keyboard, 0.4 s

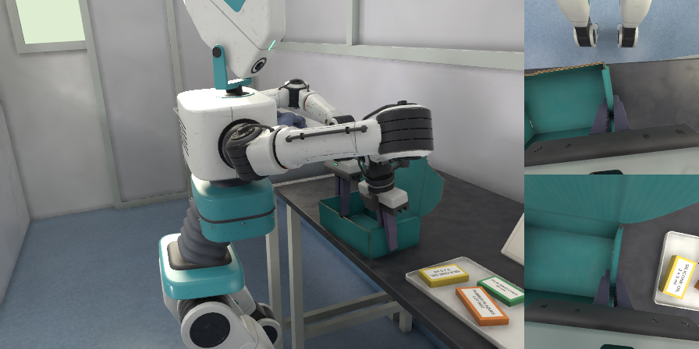R 298 549 1007, 19 98 9, 42 0 -91, 8. L 214 545 1221, 0 100 0, -42 0 91, 9. Base. Camera 575, -2 32 95, 100 5 0

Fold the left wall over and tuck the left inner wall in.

R> x8 L> f6 x2
